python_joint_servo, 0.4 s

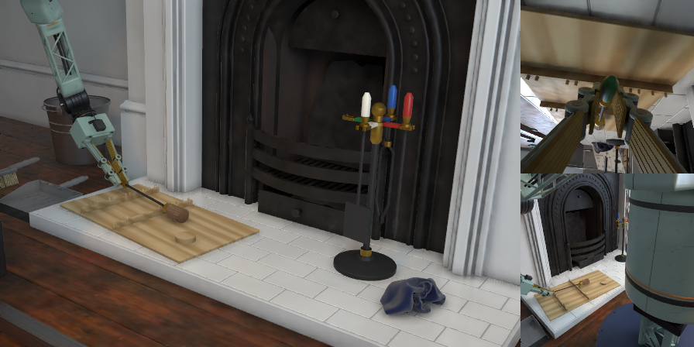R joints -22 111 44 133 -61 -25, 780 71 125, -7 -71 -70, 99 -11 1, 20. Torso joints 9. Base. Camera -617 -1477 794, 78 54 -30, 58 -82 3
arm.servo_j([-0.384, 1.933, 0.764, 2.327, -1.064, -0.431])
arm.gripper.move(0.020)
torso.move(0.009)
base.move(0.000, 0.000, 0.000)

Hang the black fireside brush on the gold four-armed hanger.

arm.servo_j([-0.355, 1.779, 1.012, 2.285, -1.002, -0.376])
arm.gripper.move(0.017)
